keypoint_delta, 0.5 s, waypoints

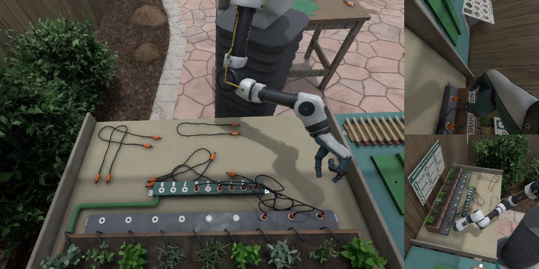R 362 622 256, -19 73 -66, 89 -16 -43, 15, tips 15 26 124, 15 68 125, 6 43 74, -10 40 66, -22 39 59. Base. Camera 758, -4 83 56, 100 4 0

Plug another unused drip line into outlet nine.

R499500501500499498500500499t500499500i500500500m500500500r500500499l501500500 B478476492
